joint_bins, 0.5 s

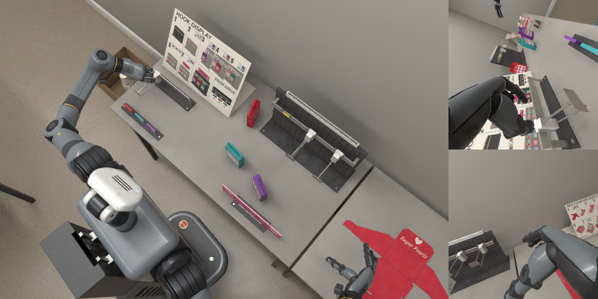R joints -15 54 40 94 -83 68 -161, 480 -472 360, 32 71 -63, 91 -42 -2, 96, tips 17 -13 122, 29 106 123, 6 107 125, -18 107 121. L joints -17 58 17 65 -58 70 45, 438 576 141, 57 6 -82, -32 94 -15, 22, tips 17 -20 123, 26 -73 125, 6 -44 75, -13 -41 66. Torso joints 695. Base. Camera 176 -340 1584, 19 29 -94, 76 -65 -5

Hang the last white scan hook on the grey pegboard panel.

128 128 128 128 128 128 128 255 128 128 128 128 128 128 128 128 128 128 128 128 128 128 128 123 128 129 122 60 128 128 128 128 128 128 128 128 128 128 128 128 128 128 128 128
